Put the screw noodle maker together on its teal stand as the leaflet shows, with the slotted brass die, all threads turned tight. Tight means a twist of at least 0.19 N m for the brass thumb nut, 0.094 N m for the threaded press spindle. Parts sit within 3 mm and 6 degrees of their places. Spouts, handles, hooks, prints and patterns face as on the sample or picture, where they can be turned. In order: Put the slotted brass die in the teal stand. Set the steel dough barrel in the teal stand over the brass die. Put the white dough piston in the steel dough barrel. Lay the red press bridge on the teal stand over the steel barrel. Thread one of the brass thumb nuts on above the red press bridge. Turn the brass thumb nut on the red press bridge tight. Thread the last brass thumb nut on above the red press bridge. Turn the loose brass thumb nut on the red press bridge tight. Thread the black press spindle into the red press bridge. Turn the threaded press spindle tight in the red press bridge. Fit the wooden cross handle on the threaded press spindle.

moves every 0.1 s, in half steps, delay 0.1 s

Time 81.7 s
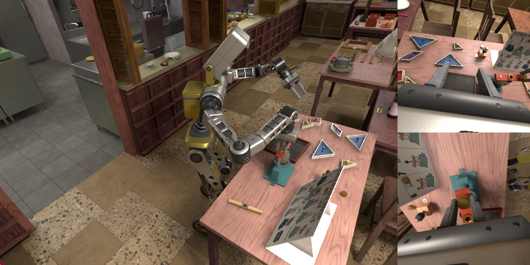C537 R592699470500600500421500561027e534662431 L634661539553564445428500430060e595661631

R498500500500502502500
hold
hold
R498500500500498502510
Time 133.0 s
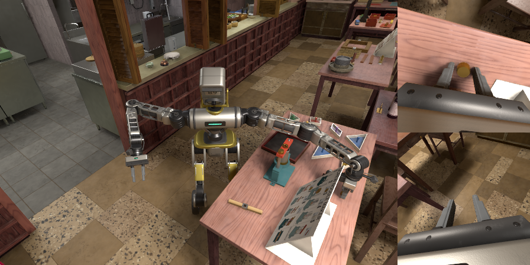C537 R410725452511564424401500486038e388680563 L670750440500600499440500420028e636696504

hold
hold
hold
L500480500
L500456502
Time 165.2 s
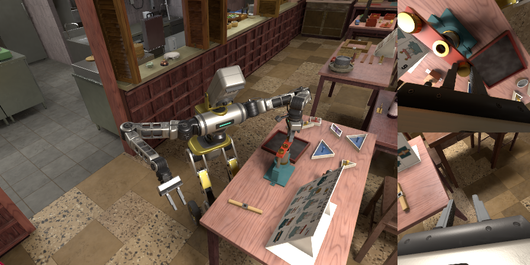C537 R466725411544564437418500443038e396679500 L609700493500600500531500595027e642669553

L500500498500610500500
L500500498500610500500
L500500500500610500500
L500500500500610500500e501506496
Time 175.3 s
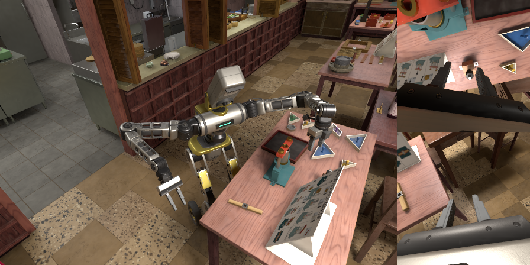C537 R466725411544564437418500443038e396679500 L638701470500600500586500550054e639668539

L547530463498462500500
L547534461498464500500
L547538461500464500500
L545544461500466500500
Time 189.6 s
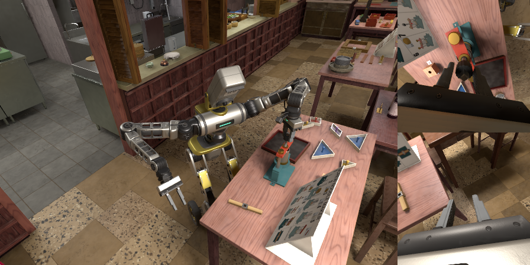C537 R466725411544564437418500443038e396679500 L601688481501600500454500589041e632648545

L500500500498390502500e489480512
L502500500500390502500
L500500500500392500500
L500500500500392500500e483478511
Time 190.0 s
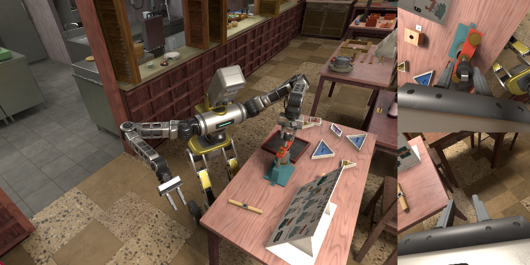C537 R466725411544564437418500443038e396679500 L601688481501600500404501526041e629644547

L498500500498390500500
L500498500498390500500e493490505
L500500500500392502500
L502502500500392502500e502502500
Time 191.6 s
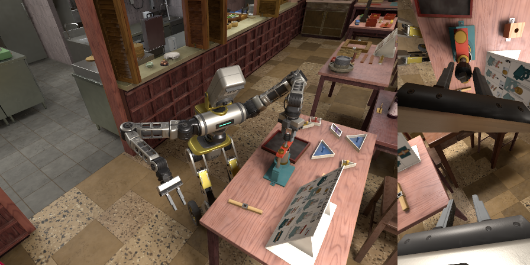C537 R466725411544564437418500443038e396679500 L601688481500600500558500418031e626640549

L500500500
hold
L500500500500510498500
L500500500500542498500
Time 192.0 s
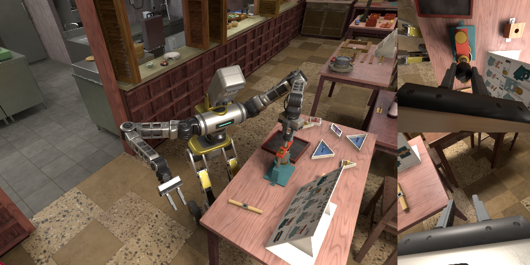C537 R466725411544564437418500443038e396679500 L601688481501600500555500417031e626640549

L500500500500574500500
L500502500500596498500
L500502500500606498500
L500502500500610498500e512518492
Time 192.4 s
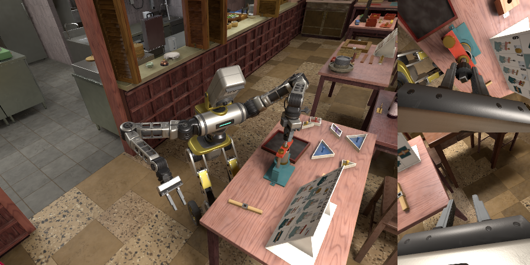C537 R466725411544564437418500443038e396679500 L601689481500600500492500400031e630645547

L500502500500612498500
L500502502498612498500
L500502502498610498500
L502502502498610498500e507516495
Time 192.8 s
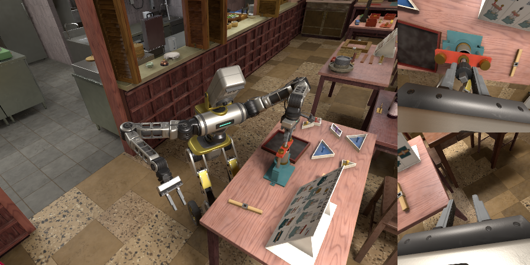C537 R466725411544564437418500443038e396679500 L601689481500600500420500440031e632649544

L502502502498610498500
L502502502498612498500
L503502505498612498500
L503502505498610498500e509514498
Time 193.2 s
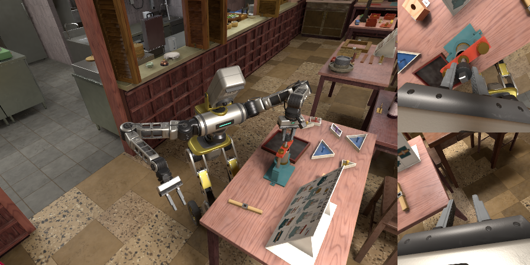C537 R466725411544564437418500443038e396679500 L600689481500600501402500519031e634653542

L503502503498610498500
L503502503498610498500
L505502503498610498500
L505502503498612500500e506514499
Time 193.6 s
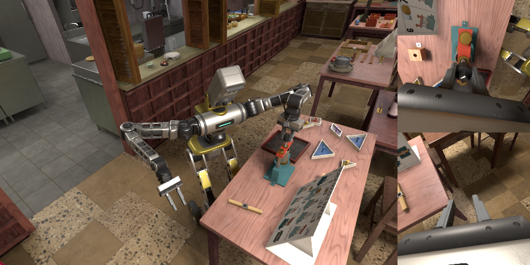C537 R466725411544564437418500443038e396679500 L600690481500600501448499585031e635657540

L505502503498612500500e503506505
L506502501498610500500e503502507
L506502501498610500500
L506502501498610500500e503502507
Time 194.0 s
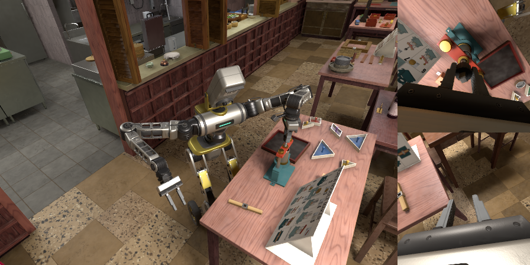C537 R466725411544564437418500442038e396679500 L600690481501600501529499596031e636658539

L506502499498610500500e501498506
L506502499498610500500
L506502499498610500500e501500504
L504502499498610500500
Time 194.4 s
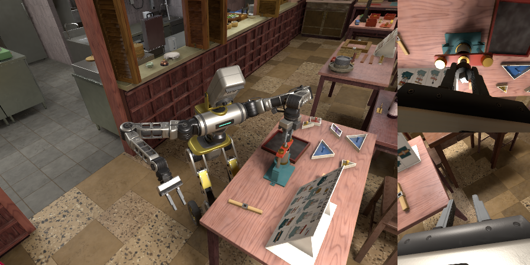C537 R466725411544564437418500442038e396679500 L600690482501600501590499543031e636658540

L504502499498608500500e503506503
L504502499498600500500
L504502499498584500500
L502500498498548500500
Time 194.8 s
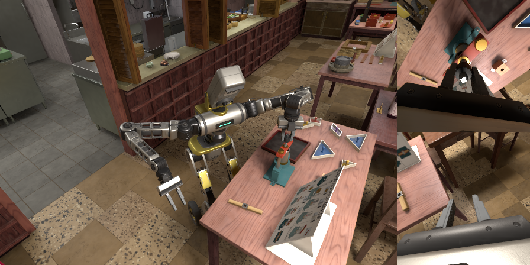C537 R466725411544564437418500443038e396679500 L601691482501600500596499470031e637661539

L502500498498516500500
hold
hold
L502500498498498500510
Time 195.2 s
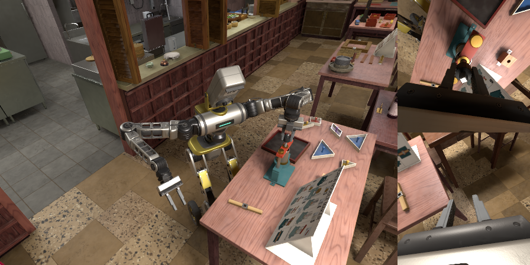C537 R466725411544564437418500443038e396679500 L601691482501600500593499463031e637661538

hold
hold
hold
L498500500500492500500
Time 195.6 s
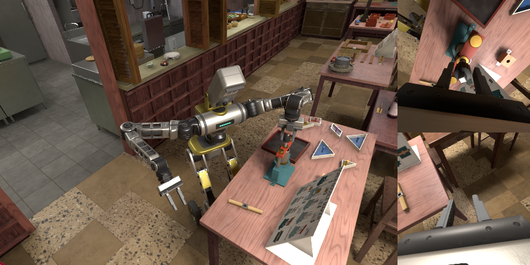C537 R466725411544564437418500443038e396679500 L601691481501600500593499464041e637661539

L500500500500460500500
L500500500500424500500e496486507
L500500500500404502500
L500500500498394502500
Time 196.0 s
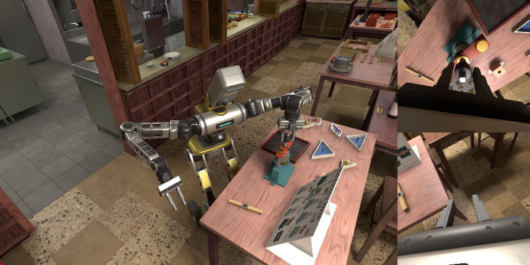C537 R466725411544564437418500443038e396679500 L601691481501600500599499512041e636659540

L500500500498390500500e494482511
L500500500500390500500
L500498500500390502500
L500500500500390502500e494482509
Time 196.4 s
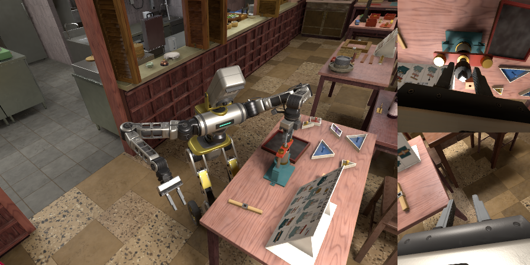C537 R466725411544564437418500443038e396679500 L601691481501600500558500581041e635656542

L500500500500388500500
L498500500498390500500
L500500500498390500500e492482510
L500500500500390502500
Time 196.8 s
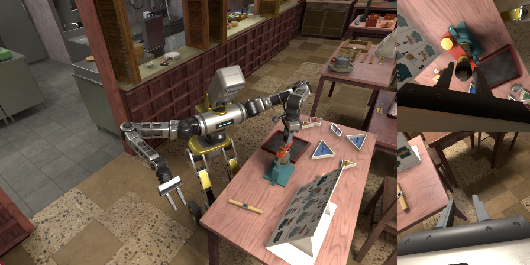C537 R466725411544564437418500443038e396679500 L601691481501600500479501598041e634652544

L500498500500390502500
L500500500500390500500e490480510
L500500500498388500500
L500498500498388500500e487478512
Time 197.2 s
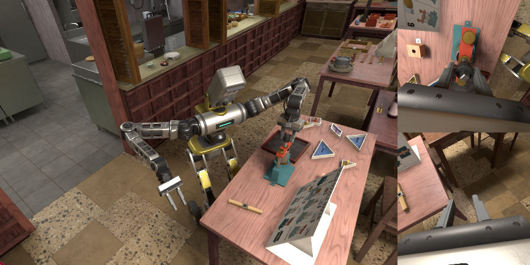C537 R466725411544564437418500443038e396679500 L601690481501600500413501550041e632648546

L500500500500390502500
L500500500500390502500e486478509
L500500500500390500500
L500498500498390500500
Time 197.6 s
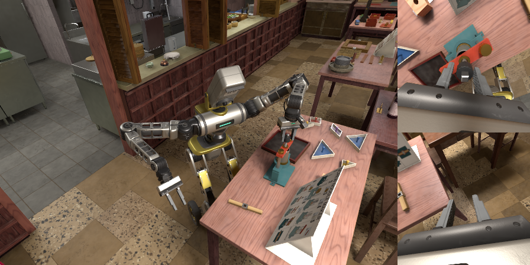C537 R466725411544564437418500443038e396679500 L601690481501600500405500469041e628643548

L500500500498390500500e495492503
L500500500500390500500e502502498
L500500500500390502500
L500500500500390502500e500500502
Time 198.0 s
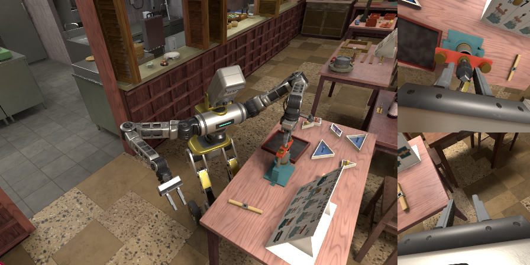C537 R466725411544564437418500443038e396679500 L601690481501600500459500409041e628642548

L500498500500390500500e500500500
L500500500500390500500e502504498
L500500500500400500500
L500500500500416500500
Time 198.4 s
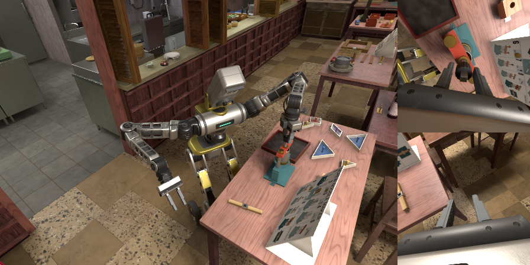C537 R466725411544564437418500443038e396679500 L601690481501600500537500407041e628642548

L500500500500452500500
L500500500500484500500
hold
L500500500500500500460
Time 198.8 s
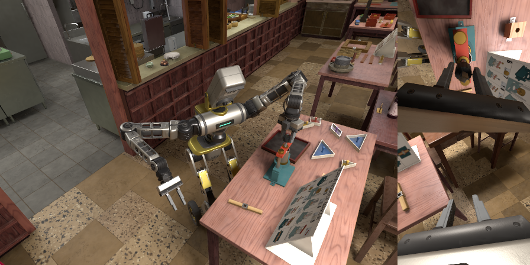C537 R466725411544564437418500443038e396679500 L601690481501600500556499417041e627641549

hold
hold
hold
L500500498498510500500
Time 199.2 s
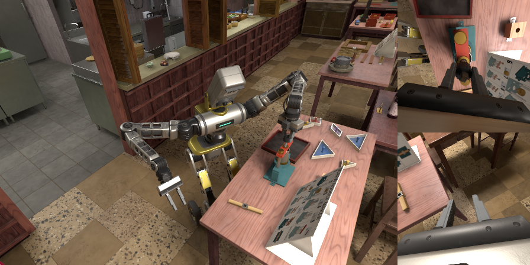C537 R466725411544564437418500443038e396679500 L601690481501600500556500417031e627641549

L500500500500542500500
L500500500500574500500
L500502500500596500500
L500502500500606500500
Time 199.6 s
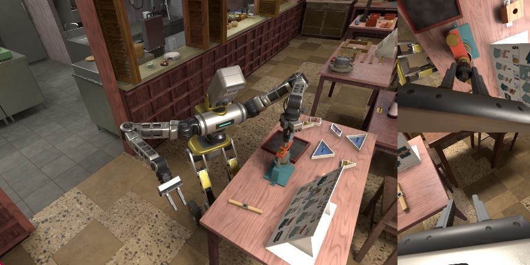C537 R466725411544564437418500443038e396679500 L601690481501600500510500401031e629644547

L500502500500610500500e512518492
L500502500500610498500
L500502502500610498500
L500502502500612498500
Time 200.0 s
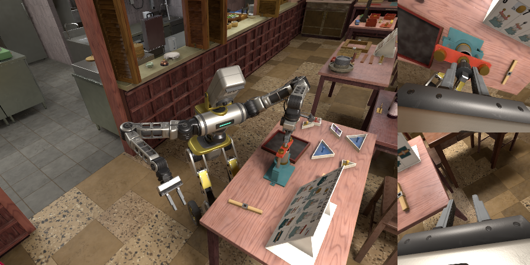C537 R466725411544564437418500443038e396679500 L601691481500600500434500425031e632649545

L502502502500612498500e510516494
L502502502498610498500
L502502502498610498500
L503502503498612498500
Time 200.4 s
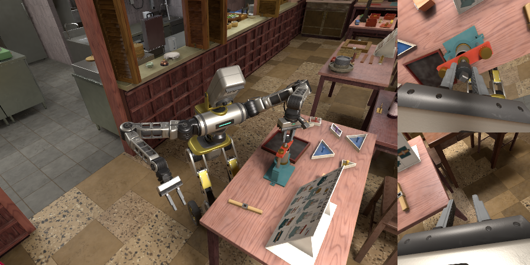C537 R466725411544564437418500443038e396679500 L601691481500600500400500499031e634653543

L503502503498612498500e507514497
L503502503498610498500
L505502503498610498500
L505502503498610498500
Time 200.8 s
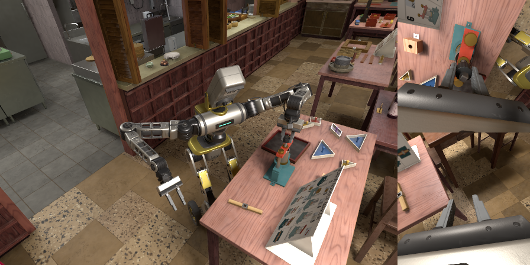C537 R466725411544564437418500443038e396679500 L600691481500600501433499574031e636657541

L505502503498610498500e505514497
L506502501498610498500
L506502501498610498500
L506502501497610497500e503504505
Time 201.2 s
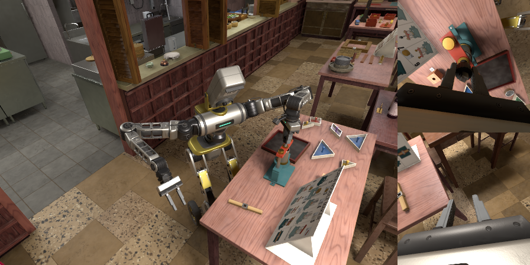C537 R466725411544564437418500443038e396679500 L600692481500600501510499600031e637660539

L506502501496612499500e500496508
L506502499498612500500
L506502499498610500500e501500504
L506502499498610500500
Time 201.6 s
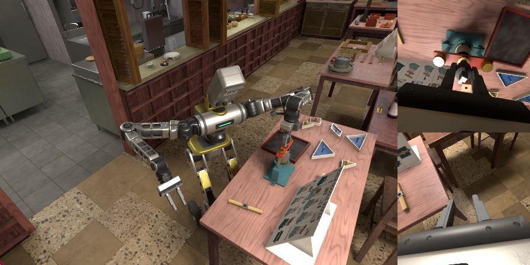C537 R466725411544564437418500443038e396679500 L600692481501600501581499559031e637660539

L504502499498610500500e504508501
L504502499498608500500
L504502499498600500500
L504502499498584500500e504512499
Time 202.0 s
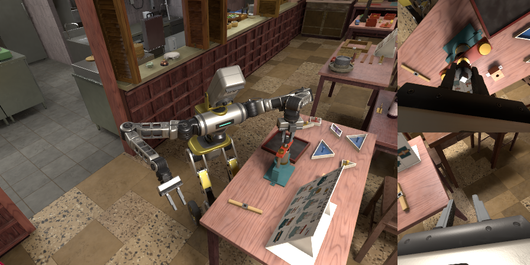C537 R466725411544564437418500443038e396679500 L601692482501600501599499483031e637663538

L502502498498548500500
hold
L502500498
hold
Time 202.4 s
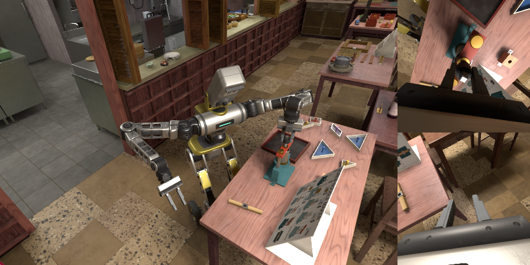C537 R466725411544564437418500443038e396679500 L601693482501600500593499462031e637663538

L502500498498500500510
hold
hold
hold
L500500500500490500500
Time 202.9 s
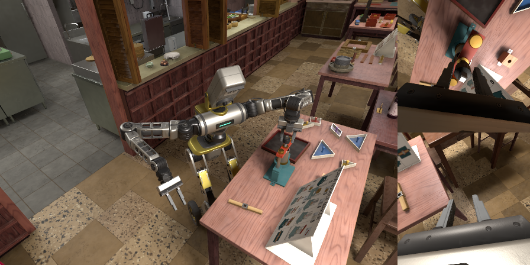C537 R466725411544564437418500443038e396679500 L601693481501600500593499462041e638663538

L500500500500458502500
L500500500498426502500e498488510
L500500500498404500500
L500500500500394500500
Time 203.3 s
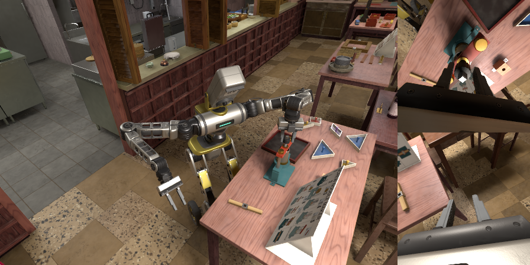C537 R466725411544564437418500443038e396679500 L601693481501600499600499500041e637661539

L500500500500390502500e494484507
L500500500500390502500
L500500500500390500500
L500500498500390500500e494482509
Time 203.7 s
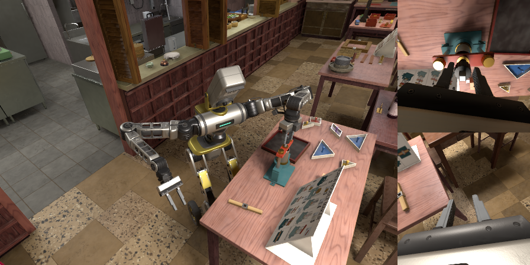C537 R466725411544564437418500443038e396679500 L601693481501600500568500574041e636658541

L498500500498390500500
L498500502498390500500
L500500500500388502500e494484509
L502500500500388502500
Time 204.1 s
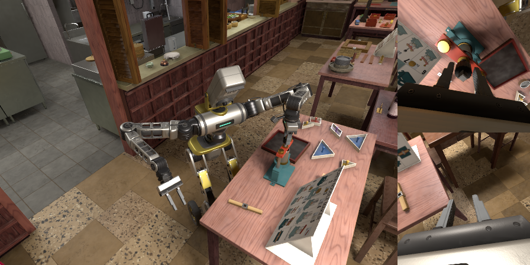C537 R466725411544564437418500443038e396679500 L601693481501600500491500600041e635655543

L500500500498390500500
L500500500498390500500e492482509
L500500500500390502500
L500500500500390502500e490480510
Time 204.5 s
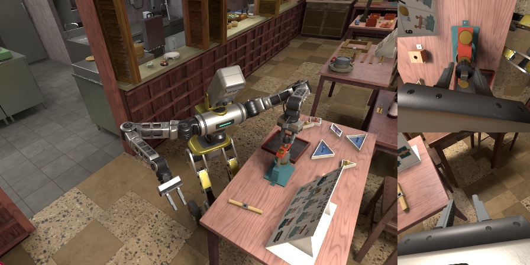C537 R466725411544564437418500443038e396679500 L601693481501600499420501560041e633651545

L500500500500390500500
L498498500498390500500
L500500500498390500500e488478510
L500500500500390502500
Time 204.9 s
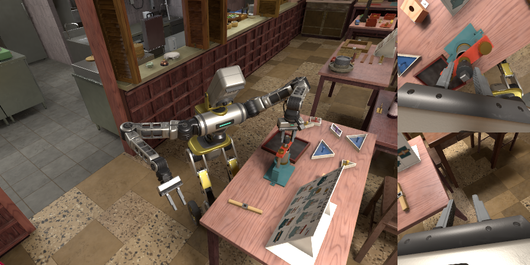C537 R466725411544564437418500443038e396679500 L601693481501600499402501481041e631647547

L500500500500390502500
L500500500500388500500
L500500500500388500500
L500500500500390500500e493490505
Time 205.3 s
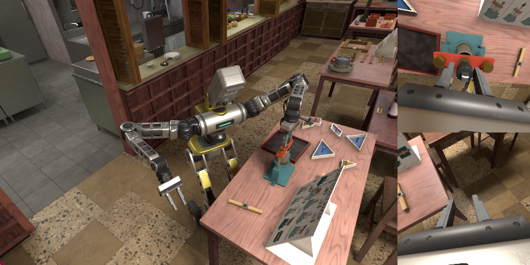C537 R466725411544564437418500443038e396679500 L601693481501600500448500414041e628643548

L500500500500390500500e502502500
L500500500498392500500
L500500500498400500500e502502500
L500498500500416502500
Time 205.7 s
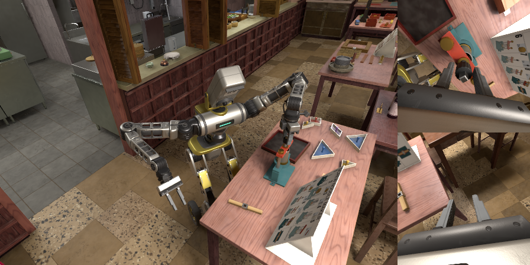C537 R466725411544564437418500443038e396679500 L601693481501600499527499404041e628642548

L502500500500452502500
L500500500500484500500
hold
L500500498500500500460
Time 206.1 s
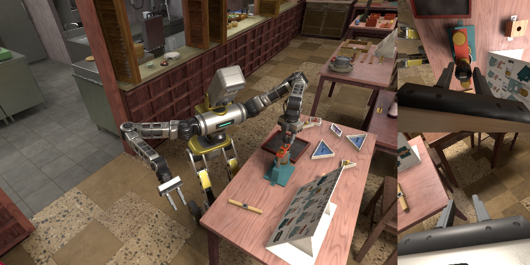C537 R466725411544564437418500443038e396679500 L601693481501600500555499416041e628642548

hold
hold
hold
L500500500500510500500
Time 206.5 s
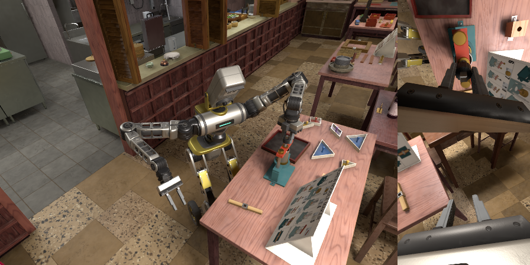C537 R466725411544564437418500443038e396679500 L601693481501600500555499416031e628642548

L500500500500542500500
L500502500500574500500
L500502500500596498500
L500502500500606498500
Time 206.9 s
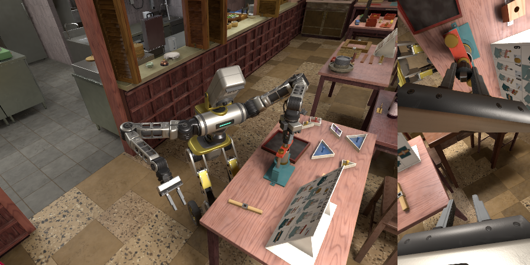C537 R466725411544564437418500443038e396679500 L601693481500600500509500400031e630646547

L500502500500610498500e512518492
L500502500500612498500
L500502502500612498500
L502502502498610498500e508516493
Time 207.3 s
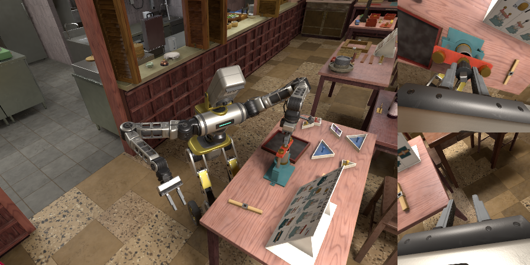C537 R466725411544564437418500443038e396679500 L601693481500600500432500427031e633650545

L502502502498610498500
L502502502498610498500
L502502502498612498500
L503502503498612498500e507514497
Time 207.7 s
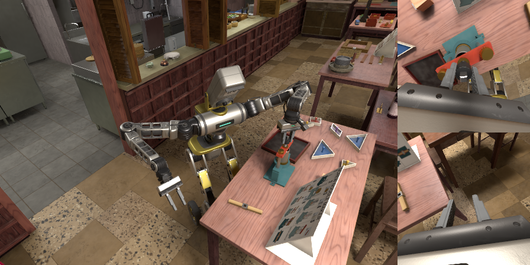C537 R466725411544564437418500443038e396679500 L601693481500600500400500501031e635654543

L503502503498610498500
L503502503498610498500
L505502503498610498500
L505502503498610498500e506514499
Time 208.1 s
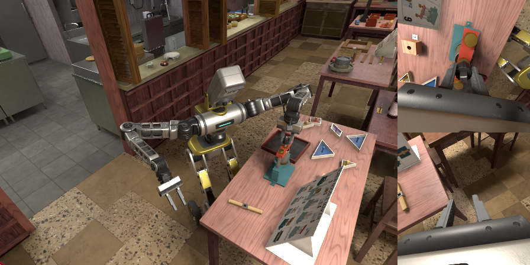C537 R466725411544564437418500443038e396679500 L600694481500600501434499575031e636658541

L505502503497610497500
L506502501497612497500
L506502501498612498500
L506502501498610500500e504512499
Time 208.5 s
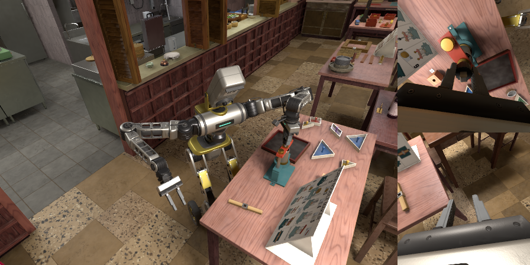C537 R466725411544564437418500442038e396679500 L600694481500600501512499599031e637661539

L506502499498610500500e502500509
L506502499496610499500e500498508
L506502499498610500500
L506502499498610500500e503502505
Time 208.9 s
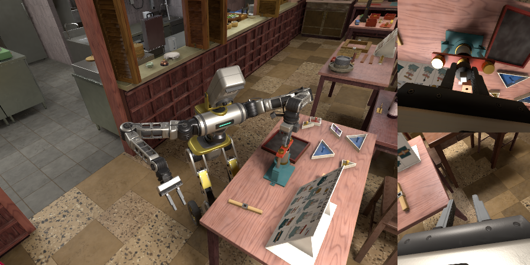C537 R466725411544564437418500443038e396679500 L600694481501600501582499558031e637662539

L504502499498610500500e501496506
L504502499498608500500
L504502499498600500500
L504502499498584500500e504512499
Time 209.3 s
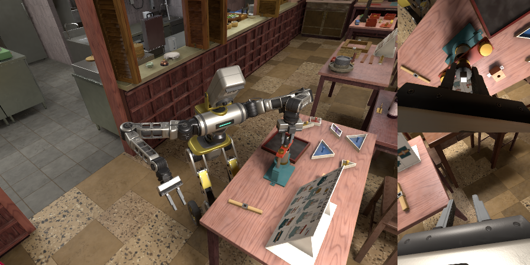C537 R466725411544564437418500443038e396679500 L601695482501600501598499482031e638663538

L502502498498548500500
L502500498498516500500
hold
hold
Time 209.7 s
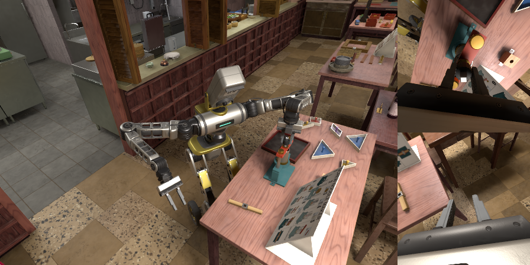C537 R466725411544564437418500443038e396679500 L601695482501600500592499460031e638664538

L502500498498498500510
hold
hold
hold
